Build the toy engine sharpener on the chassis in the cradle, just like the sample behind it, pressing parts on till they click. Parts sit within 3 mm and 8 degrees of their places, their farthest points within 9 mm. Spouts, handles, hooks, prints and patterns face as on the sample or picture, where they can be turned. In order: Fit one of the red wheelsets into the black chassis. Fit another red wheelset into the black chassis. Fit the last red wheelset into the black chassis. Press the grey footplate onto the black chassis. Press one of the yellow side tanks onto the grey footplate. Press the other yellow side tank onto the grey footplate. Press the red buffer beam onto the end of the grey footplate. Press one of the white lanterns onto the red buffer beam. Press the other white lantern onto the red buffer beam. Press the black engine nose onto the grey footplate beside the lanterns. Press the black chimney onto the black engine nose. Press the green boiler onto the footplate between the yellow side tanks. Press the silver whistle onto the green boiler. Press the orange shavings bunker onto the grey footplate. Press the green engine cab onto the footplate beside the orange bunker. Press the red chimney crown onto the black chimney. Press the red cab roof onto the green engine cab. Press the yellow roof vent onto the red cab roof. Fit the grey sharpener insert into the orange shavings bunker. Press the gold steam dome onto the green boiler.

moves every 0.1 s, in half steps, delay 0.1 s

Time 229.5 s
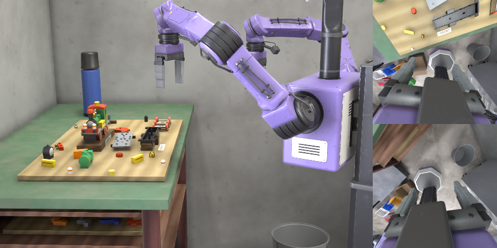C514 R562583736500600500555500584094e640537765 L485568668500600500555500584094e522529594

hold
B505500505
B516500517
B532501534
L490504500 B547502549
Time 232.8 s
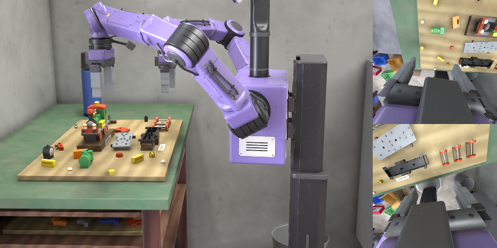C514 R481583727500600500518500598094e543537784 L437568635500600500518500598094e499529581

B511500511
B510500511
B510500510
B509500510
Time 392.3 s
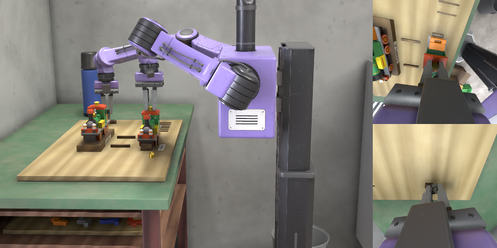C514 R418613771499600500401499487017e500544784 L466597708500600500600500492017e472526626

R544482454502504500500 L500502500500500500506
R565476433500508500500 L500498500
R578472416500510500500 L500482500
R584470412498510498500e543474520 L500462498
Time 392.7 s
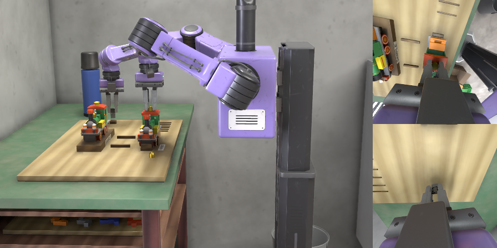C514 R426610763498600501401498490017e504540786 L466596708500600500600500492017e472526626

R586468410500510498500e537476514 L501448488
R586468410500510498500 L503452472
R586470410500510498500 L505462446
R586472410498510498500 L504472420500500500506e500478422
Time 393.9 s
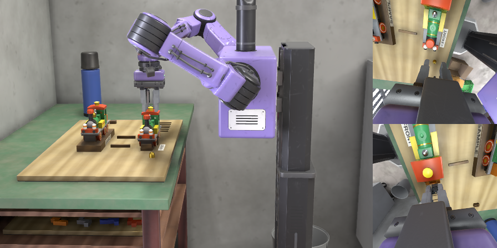C514 R466600720499600500400499507017e515525786 L469591671500600501600500492029e476522590

R502506498500500498500 L506590422e503550432
R500504500 L505592446e496546458
L503588472e485544485
L502578490e482538499
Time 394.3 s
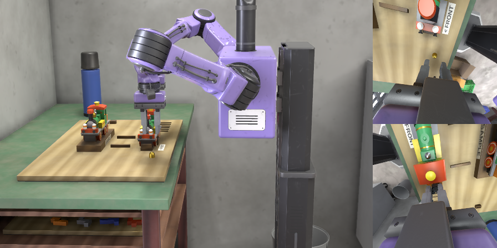C514 R467601720499600500400499507017e515525786 L470607657501600500600499493029e477530577

L500556498
L500536500
hold
hold
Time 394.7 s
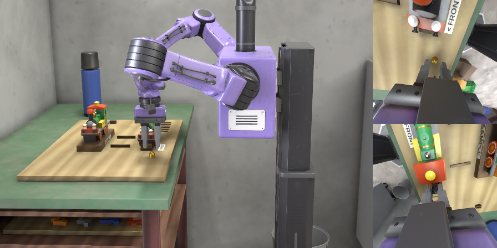C514 R467601720500600500400500507017e515525786 L470617657501600500600499493029e474536577

hold
L500506500
L500514500
L500526498
L500530498
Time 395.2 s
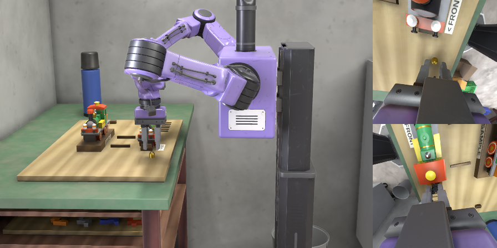C514 R467601720499600500400499507017e515525786 L470618657500600500600500493029e474536577

L500530500
L500524500
R500502502 L500516500
R502506502500502500500 L500508500
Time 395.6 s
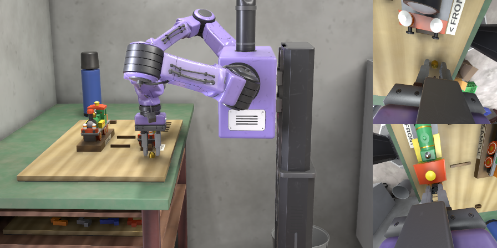C514 R467601720499600500400499507017e515525786 L470623657501600500600499493029e472538578

R502510502
R502512500 L500502500500502500471
R500512500
R500512498
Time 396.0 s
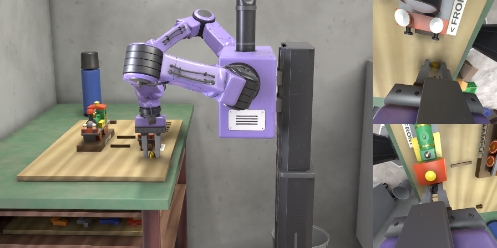C514 R467602720500600500400500508017e515526786 L470624657501600500600499493024e472539578

R500512498
R500514498 L500498500
R500516500 L500492500
R500518500 L500484500e502500496
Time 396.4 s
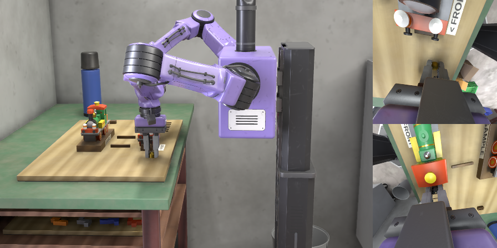C514 R467605720500600500400500508017e514526786 L470624657501600500600499492018e472539578

R500516500 L502474500
R500510500 L502468500
R500506500 L500474500
hold
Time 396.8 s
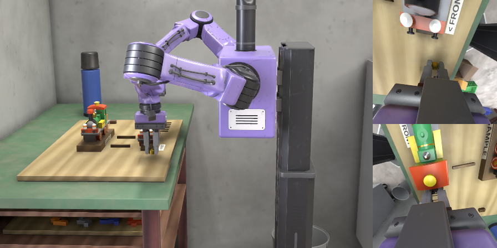C514 R467607720500600500400500508017e513527786 L470620657500600500600499492018e473538577

hold
R500506500500500500500
hold
R500506500500500500510 L500498500
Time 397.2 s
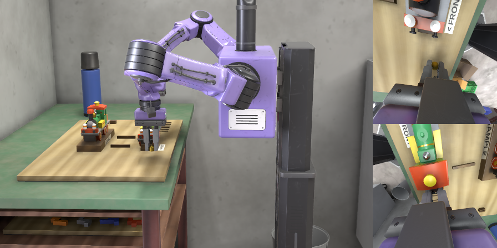C514 R467607720499600500400499508017e513527786 L470619657501600500600499492018e473537577

R500504500500500500505 L500482500
R500500500 L500462500
R500486500e504502504 L500438500
R502474500 L500424502
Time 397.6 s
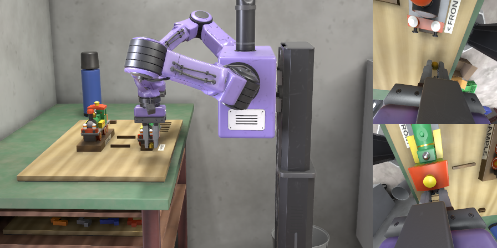C514 R467607720499600500400499508022e513527786 L470615657500600500600500492018e474535577

R500464500 L499414512e518462503
R500460502 L497412530e511460519
R501464512 L493416560e499458552
R503472528 L488426589e490456581
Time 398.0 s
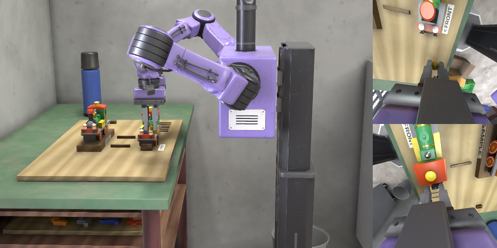C514 R467601720499600500400499508022e514526786 L469600659500600500600500492018e477529577

R507478558 L487442609e483464603
R512484586 L486460617e481474609
R515488603 L488482617e481490609
R515490607 L487500611e483502605
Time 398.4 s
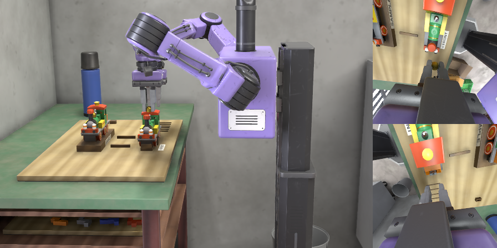C514 R468597730499600500400499508022e522529791 L467590678501600499600499492018e475522593

R515496605 L490518587e486512585
R513498599 L491532559e487518559
R512500580 L493548528e485524531
R507502556 L496558510e485526515
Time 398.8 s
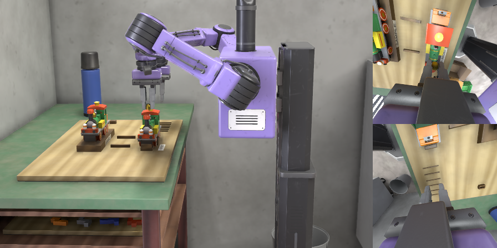C514 R471597749499600499400499508022e536541800 L465593692501600499600499492018e472523609

R503502530 L498552500e486522505
R501502512 L500538498e490516502
L500520498
hold
